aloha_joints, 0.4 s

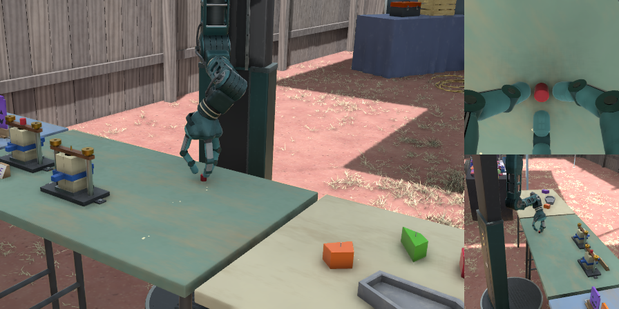R joints -30 -13 98 -37 -100 -71, 275 39 32, -1 0 -100, -15 99 0, 28, tips 0 -22 153, 19 11 152, -19 11 152. Torso joints 825. Base. Camera 1579 559 555, -90 -30 -32, -33 95 2
[-0.531, -0.227, 1.718, -0.650, -1.750, -1.231, 0.19, 0.000, -0.022, 0.153, 0.019, 0.011, 0.152, -0.019, 0.011, 0.152, 0.825, 0.000, 0.000, 0.000]

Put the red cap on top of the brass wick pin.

[-0.531, -0.216, 1.651, -0.645, -1.704, -1.196, 0.19, 0.000, -0.023, 0.153, 0.019, 0.011, 0.153, -0.019, 0.011, 0.153, 0.825, 0.000, 0.000, 0.000]
